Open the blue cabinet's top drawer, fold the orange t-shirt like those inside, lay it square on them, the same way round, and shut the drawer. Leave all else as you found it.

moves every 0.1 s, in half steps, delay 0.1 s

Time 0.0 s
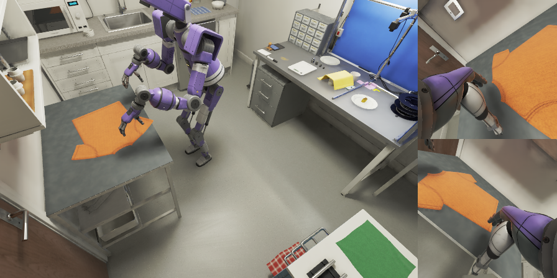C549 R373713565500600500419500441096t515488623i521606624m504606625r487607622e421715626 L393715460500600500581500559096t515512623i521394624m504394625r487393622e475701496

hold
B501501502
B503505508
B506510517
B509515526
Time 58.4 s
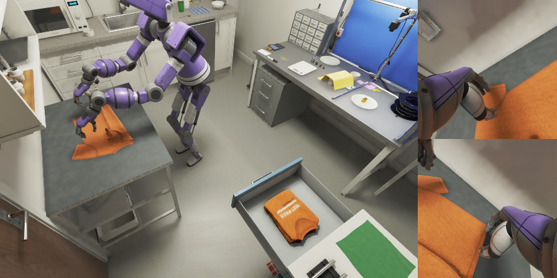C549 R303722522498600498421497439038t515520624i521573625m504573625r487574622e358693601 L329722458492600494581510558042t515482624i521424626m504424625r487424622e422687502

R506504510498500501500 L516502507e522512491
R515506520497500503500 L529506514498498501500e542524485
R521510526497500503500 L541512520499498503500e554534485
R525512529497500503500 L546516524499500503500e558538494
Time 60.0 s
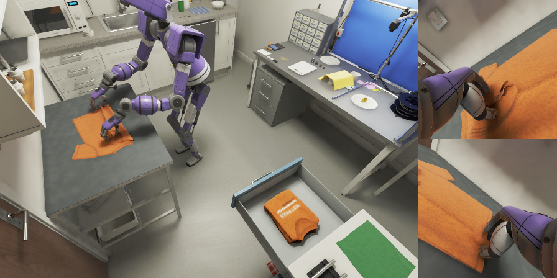C549 R313740536485598488422481440038t515520624i521573625m504573625r487574622e373706624 L352740468485598488578520560042t515482624i521424626m504424625r487424622e451706506

R487500490 L485500489
R485500489 L482500488
R482500488 L480500487
R483500485 L480500487
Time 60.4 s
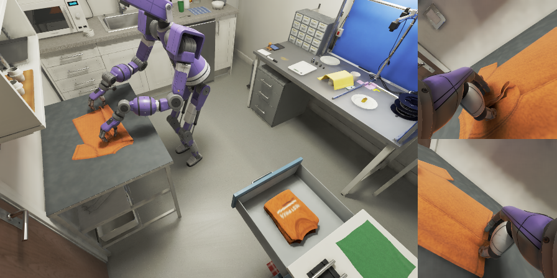C549 R311741534484598488422480440038t515520624i521573625m504573625r487574622e371706622 L349741466485598488578519560042t515482624i521424626m504424625r487424622e448705506

R481498486 L481500484
R482500488 L481500484
R482500488 L481498484
R487500488 L482498488
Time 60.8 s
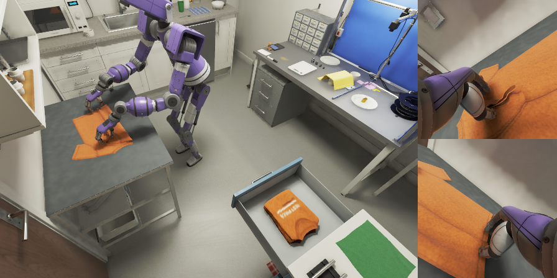C549 R307741531485598488422480440038t515520624i521573625m504573625r487574622e369705618 L345741463485598488578519560043t515482624i521424626m504424625r487424622e443702504

R493500492 L491500493
L497500497
R500500500
L500500500
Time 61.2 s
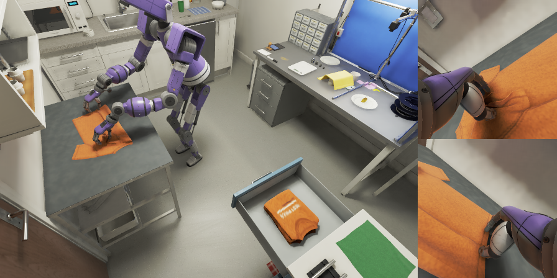C549 R305741530485598488422480440038t515520624i521573625m504573625r487574622e368704616 L343741461485598488578519560043t515482624i521424626m504424625r487424622e441701504

hold
hold
R503500503 L503500501
R506502504 L506502504
R507502506 L509502505
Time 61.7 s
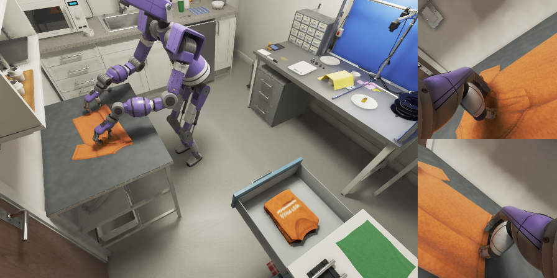C549 R305741530485598488422480440038t515520624i521573625m504573625r487574622e368704616 L343741461485598488578519560043t515482624i521424626m504424625r487424622e441701504

R507500508 L509500507
R509500507 L512500508
R509500507 L513500510
R509500507 L510500509
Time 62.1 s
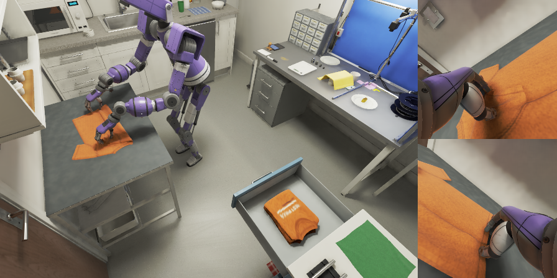C549 R307741531485598487422480440038t515521624i521573625m504573625r487574622e369705618 L345741463485598488578519560042t515482624i521424626m504424625r487424622e443702505

R507500508 L509500507
R507500506 L509500505
R506500504 L506500504
hold
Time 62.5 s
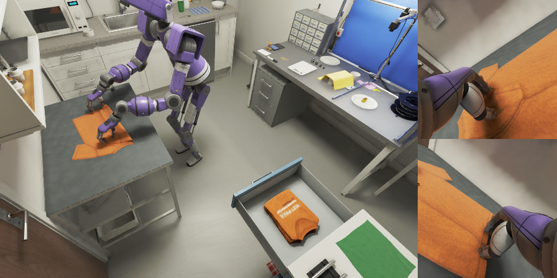C549 R309741533484598487422480440038t515520624i521573625m504573625r487574622e371705619 L347741465485598488578519560042t515482624i521424626m504424625r487424622e446704505

hold
hold
R503500503498500505500 L503500503496500506500
R506500504493500509500 L507500506493500509500
R509500507491500510500 L512500508491500510500
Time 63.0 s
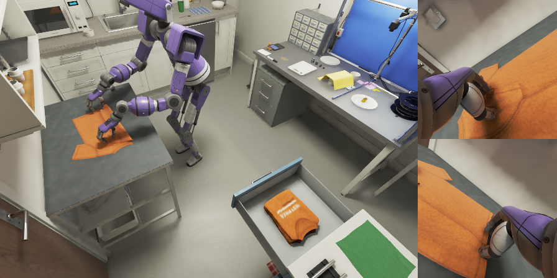C549 R309741533483598487423479440038t515521624i521573625m504573625r487574622e371706620 L347741465483598487577521560042t515482624i521424626m504424625r487424622e447704506

R510498509493500509500 L512498508493500509500
R509498507496500506500 L510500509496500506500
R509500507 L510500509
R509502505 L510500509
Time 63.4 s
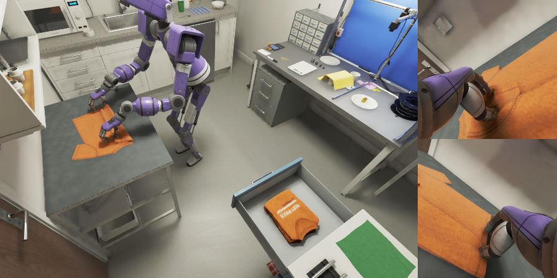C549 R311741534477596482424471442038t515521624i521573625m504573625r487574622e375708624 L350741466477596482576529559042t515482624i521424626m504424625r487424622e452707508

R509502505 L509500507
R506500504 L507500506
R503500503 L504500505
hold
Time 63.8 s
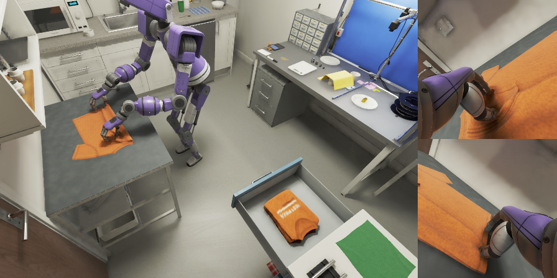C549 R312741536477596482424471442038t515521624i521573625m504573625r487574622e376708626 L352741468477596482576529559042t515482624i521424626m504424625r487424622e454708509

hold
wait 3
R497496499t500499501 L499496498
R497490497 L497492497
R497480497502500499500 L496482495501506497500
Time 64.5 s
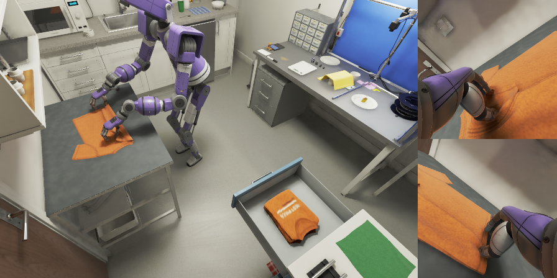C549 R312740536477596482424471442038t515520625i521573625m504573625r487574622e376708626 L352740468477596482576529559042t515482624i521424626m504424625r487424622e454708509

R496472495503500497500 L494472496502510495500e498482468
R495464493505500491500t500501499 L493464492503514492500
R496460491507500491500 L487460490507516491500
R492462486509500490500e464480476 L481462486508518488500
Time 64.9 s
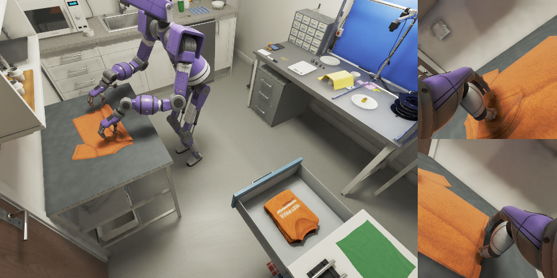C549 R312733535481597485423475441038t515521625i521573625m504573625r487574622e373707624 L350734467480597486581525553042t515482624i521424626m504424625r487424622e453705503

R491464482509500490500 L475466482506520489500
R488474481509500490500 L469474478506520489500
R488480481506500489500 L467478477506520489500
R489486483505500491500 L470484480505516491500
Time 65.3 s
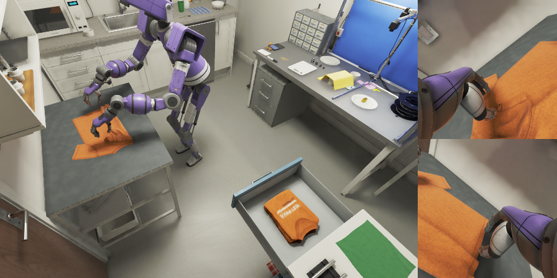C549 R310727531488599491422485440038t515521624i521573625m504573625r487574622e366702617 L345727463487599493590515541042t515482624i521424626m504424625r487424622e446697495

R491490484504500494500 L476490484504510494500
R496496491503500497500 L487496490503506497500
L497498497
hold
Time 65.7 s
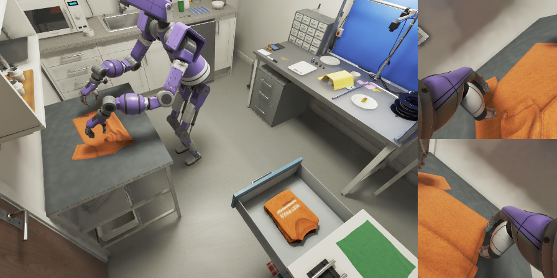C549 R308725528492600494421490439038t515521624i521573625m504573625r487574622e363700612 L341726460491600497593509535042t515482624i521424626m504424625r487424622e438690492

hold
B501500500
B509500500
B524500500
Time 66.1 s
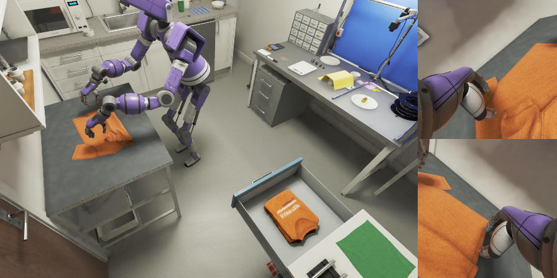C549 R308725528492599494421490439038t515521624i521573625m504573625r487574622e363700612 L341725460491600497593510535042t515482624i521424626m504424625r487424622e438690492

B539500500
B550500500
B554500500
B550500499
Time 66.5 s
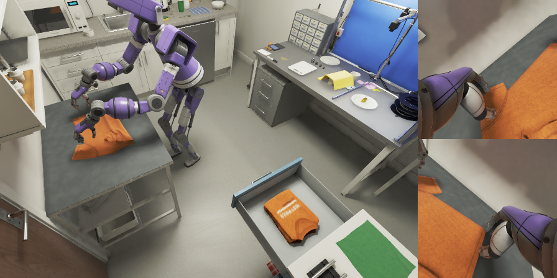C549 R294726518492599494421490439038t515521624i521573625m504573625r487574622e351700603 L326726449491600497593510535042t515482624i521424626m504424625r487424622e426690483

B539500499
B524500500
hold
hold
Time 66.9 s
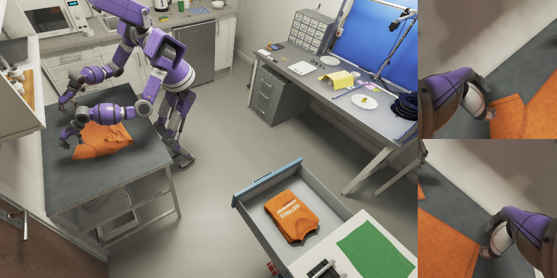C549 R281726508492600494421490439038t515521624i521573625m504573625r487574622e337700592 L314726440491600497593509535042t515482624i521424626m504424625r487424622e412690472

hold
hold
hold
hold
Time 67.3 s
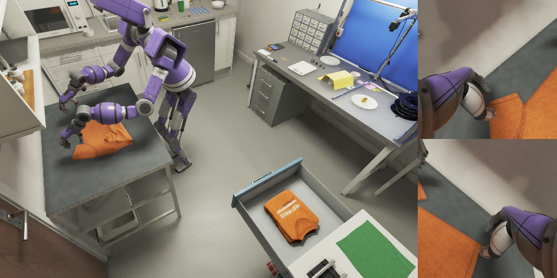C549 R283725509492599494421490439038t515521624i521573625m504573625r487574622e337700593 L315725441491600497593510535042t515482624i521424626m504424625r487424622e412690472

hold
R502506499 L499506498500504500500
R502516495501500497500 L496516495501508497500
R503526492503500497500 L496524495500510496500
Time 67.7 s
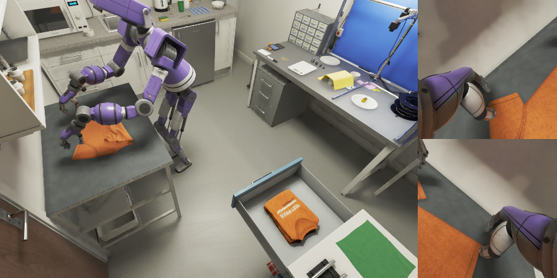C549 R283726509492600494421490439038t515521624i521573625m504573625r487574622e337700592 L314726441491600497594509533042t515482624i521424626m504424625r487424622e412690472

R501530493503500497500 L496530495500514496500
R502534495503500497500 L496534495502516495500
R502536495503500497500 L496536495502516495500
R502538495505500496500 L497538497500514496500
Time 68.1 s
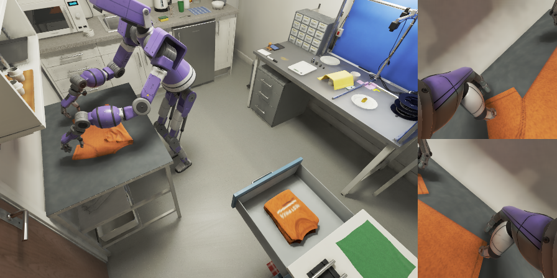C549 R283733508495600496421494439038t515521624i521573625m504573625r487574622e338701591 L314733439495600499597505523042t515482624i521424626m504424625r487424622e409688472

R500538496504500494500 L499536496501514497500
R501532497 L499532498501512497500
R500526500 L499526498499510498500
R500518500500500500500 L500518500
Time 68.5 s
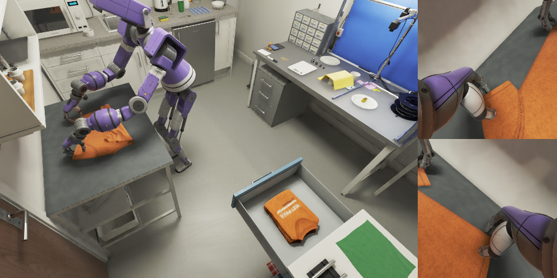C549 R284741507498600498421498439038t515521624i521573625m504573625r487574622e339701589 L313741439497600500599503513042t515482624i521424626m504424625r487424622e405686473

R500512500 L500512500
R502506499 L500508500
R500504500 L500506500
R500502500
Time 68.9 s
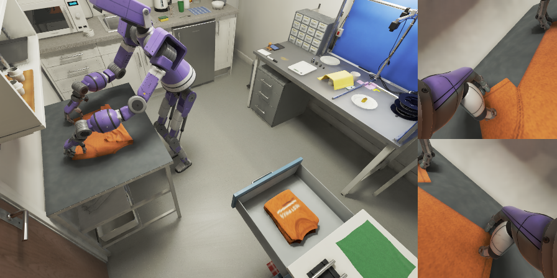C549 R284743507498600498421498439038t515521624i521573625m504573625r487574622e340701588 L313743439497600499599503512042t515482624i521424626m504424625r487424622e404685473

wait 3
Rt500499501
hold
hold
R500502500t500499500 Lt500501501
hold
hold
Rt500503500i500497500m500498500r500497500 L503502501t500497500i500504500m500502501r500503500
R503502501t500505500i500495500m500496500r500495500 L503504501t500494500i500506500m500504501r500505500
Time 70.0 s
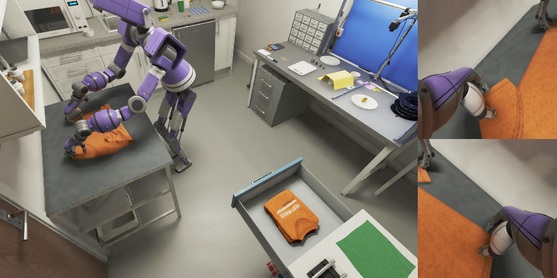C549 R284743507498600498421498439037t515521625i521573625m504573625r487574622e340701588 L313743439497600499599503512042t515482625i521424626m504424625r487424622e404685473

R503502503t500505500i500494500m500496500r500495500 L504504500t500494500i500506500m500505500r500505500
R503502503t500506500i500494500m500496501r500495500 L504504500t500494500i500506500m500506500r500505500
R503502503t500505500i500494500m500496501r500495500 L506504500t500494500i500506500m500506500r500505500
R504502505t500506500i500494500m500495500r500495500 L506504500502500499500t500493500i500507500m500506500r500505500
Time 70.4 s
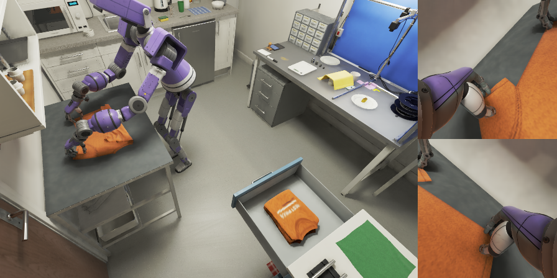C549 R284743507498600498421498439028t515525625i521567626m504569625r487568622e340702589 L314743439498600499599503512032t515477625i521431626m504429626r487430622e405686473

R504502505t500506500i500494500m500494500r500495500 L506504500t500493499i500507499m500506499r500505500
R504502505t500506500i500494500m500494500r500495500 L506504500500500500500t501493499i500507499m500506499r500505500
R504502505t500506500i500494500m500494500r500495500 L507504501t501493499i500506500m500505500r500505500
R504504505t500506499i500493499m500494499r500494500 L507502501m500504500r500505500
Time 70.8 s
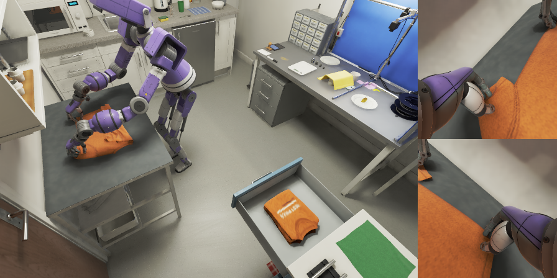C549 R286743508498600498421497439015t515531625i521560626m504563626r487561622e341702590 L316743439498600500599502512018t515472625i521440625m504437625r487436622e406687473

R504504505t500507499i500493499m500494499r500494500 L506502500t500495500i500505500m500504500r500505500
R504502505t500507500i500494500m500495500r500494500 L506502500t500496500i500506500m500505500r500505500
R504502505i500495500m500495500r500494500 L506502500t500496500i500507499m500505500r500505500
Rt500506500i500493499m500495500r500494500 L506502500t500495500i500507499m500505500r500505500
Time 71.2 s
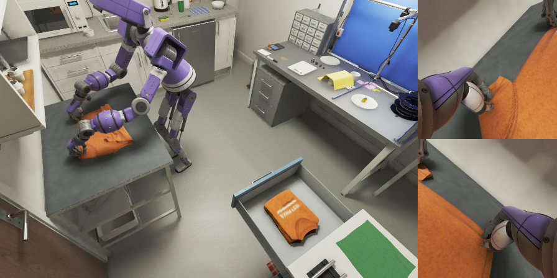C549 R287743509498600498421497439002t515537625i521553626m504556625r487554622e342703591 L317743440498600500599502512007t515466625i521445626m504442625r487442622e408688472

R501504504502500499500t500508499m500494499r500494500 Lt500495500i500507498m500505500r500505500
Rm500494499 Lt500495500m500505500r500505500
Rt500504499i500498500m500493499 Lt500493500m500506500r500506500
Rt502518493i499490496m501494497 Li499501499m500506499
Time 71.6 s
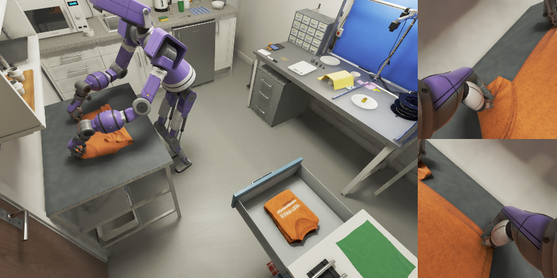C549 R287743509498600498421498439000t515540626i522551626m504553626r487547622e342703592 L318743440498600500599502512000t515463625i522449626m504448626r487448622e409688472

Rt504533484i497481491m501490494 Lt502481493i498510496m501506497
Rt506543476i497476487m501487492 Lt504466484i497519492m501510494
Rt507539478i496478488 Lt506457475i496526487m502514492
Rt507535479
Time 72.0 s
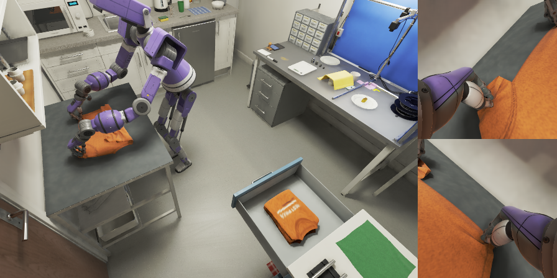C549 R287743510498600499421498439000t513549623i522547625m505549625r487546622e342703592 L318743440498600500599502512000t515462626i522450626m503450626r487452622e409688472

Lt507456475i497524487
Lt506455475
Li496524487m503512493
hold
hold
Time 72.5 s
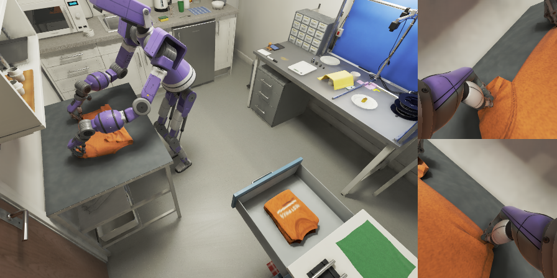C549 R287743510498600499421498439000t514550623i522548625m506550625r487546622e342703592 L318743440498600500599502512000t514461626i521451625m503451625r487453622e409688472

hold
Lt507468480
hold
Lt507468480
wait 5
R499496498 L500494500
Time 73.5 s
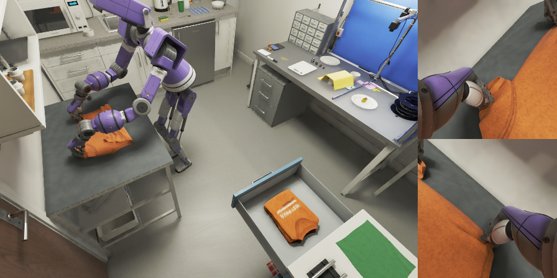C549 R287743510498600499421498439000t514550623i522548625m506550625r487546622e342703592 L318743440498600500599502512000t513450622i522455624m504453625r487453622e409688472

R500490500499500503500 L501484502499498503500
R500482500495500504500 L503474503498494505500
R503478503494500507500 L509468505499492509500
R506476504493500509500 L512464508500488511500
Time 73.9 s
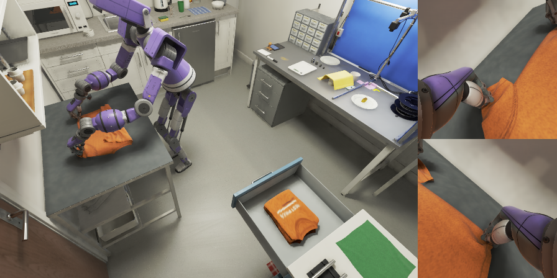C549 R287741510496600497421495439000t514550623i522548625m506550626r487546622e342703593 L318739440495600499599505514000t513450622i522455624m504453625r487453622e412690472

R506478504493500509500 L515466509499486513500
R503486503494500507500 L509478507
Lt502507502i499495501m500497500r500496500
R499500498 L500500500500500500500i499494502m500497501
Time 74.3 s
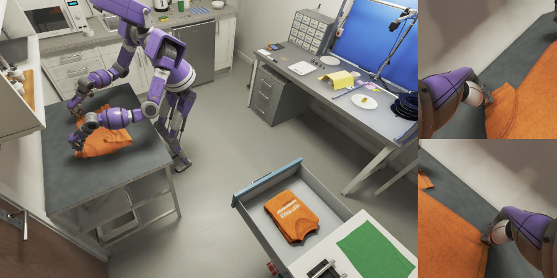C549 R288737510491599492421488439000t514550623i522548625m506550626r487546622e344705596 L320733441488599497597512521000t513450622i522455624m504452625r487453622e419693472

Rt501493502i499502501m498500500r500504500 Lt503496498i499501499m500501499r500497500
Lt505481491i498512495m501506497
Rt501494501 Lt503488494i500507497m500504498
Rt501501499i499497499m499499499 Lt501496498i500502500m500501500
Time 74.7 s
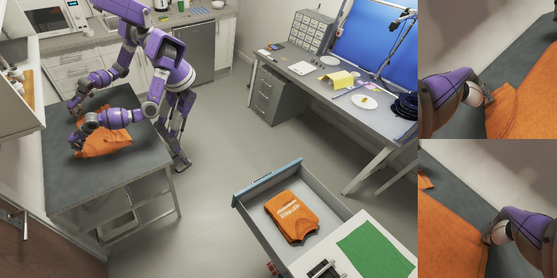C549 R288737510491599492421488439000t513547623i522551626m504551626r487550622e344705596 L321733441488599497597512521000t514449622i522453624m504451625r487449622e419693472

Rt501501498i500497499 Lt499506501i500496501m499498501
Rt501499499i500498499 Lt499507501i500495502m499497502
Rt501497500i501500500m500501500 Lt499506501i501496502
Rt501499500m500501500 Lt499504500
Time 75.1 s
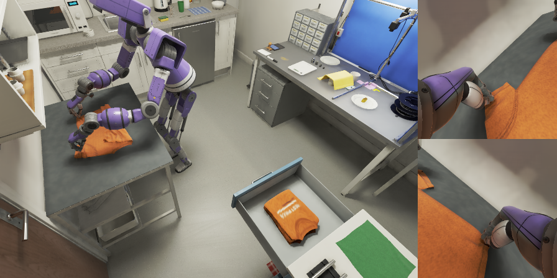C549 R288737510491599492421488439000t513547622i522550625m503550625r487550622e344705596 L321733441488599497597512521000t513452621i523453625m503451625r487449622e419693472

Rt501499500 Li502497501
Rm499500501 Lm499497501
Rt500495501i501502501m499503501r500503500 L496502501t498507501i502494502m498494502r500497500
R497500499502500499500t500485502i501512502m499512502r500512500 L494502500499502498500t497520502i502482504m497484503r500491500
R496502495t500475501i501520502m499518501r500517501 L491502499501502497500t498532502i503472504m499473503r498476501
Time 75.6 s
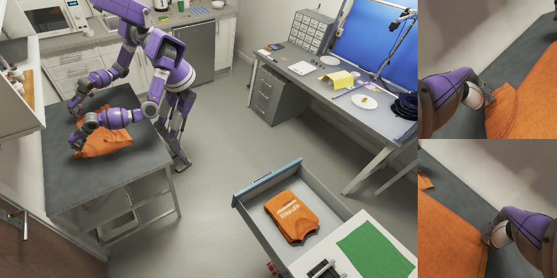C549 R288737510491599492421488439000t513546622i523551626m502551626r487551622e344705596 L320733441488599497597512521000t513452620i524451625m502450625r487448622e419693472

R496502495501500497500t500477501i501521501m500521501r500518500 L491502499501502497500t500529501i501473501m499475501r498475501
R499502496501500497500i500516499m501513499r500512499 L491504499501502497500t501517500i499482499m501484499r500484500
R496500495501500497500t501494500i498508498r500507499 L491502499t502507501i498490499m502494499r502493499
R496500495t501499500i498502498m501501499 L491502499499502498500i497499498m502499499
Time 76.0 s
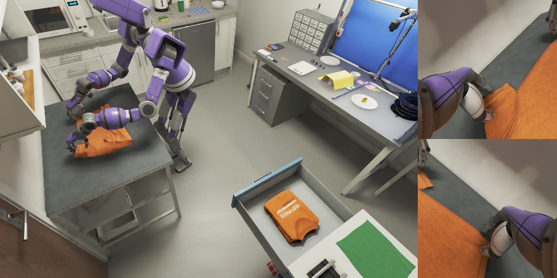C549 R287737509492599494421490439037t513521624i524572628m502573627r487571622e343704594 L318734441490600498598510520049t511485623i526421628m500421627r486423623e416692472

R496500495502500499500 L489502500499504498500t502500501i497502498m502500499
R499502496502500499500i499499500m501499500 L489504500501504497500
R498500494501500497500t501501501 L491504499501502497500t501499500i499501499m501500499
R496500495501500497500i499499500m501499499 L491502499
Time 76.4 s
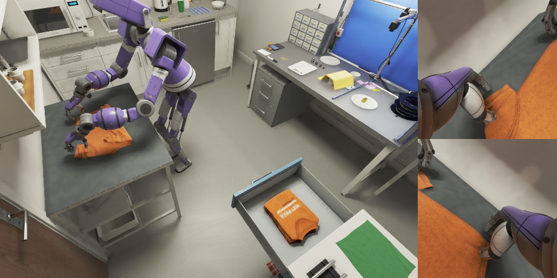C549 R287737508493600495421491439040t514519624i522574626m503574626r487574622e342703593 L316735441492600499598508518051t514487624i522420626m503420626r488421622e413690472

R497500497 L491502499499502498500
R497502497502500499500 L491502499500502496500t501499501i499501500m500501500
R496502495501500497500 L491502499501502497500
R497504497501500497500 L494508500
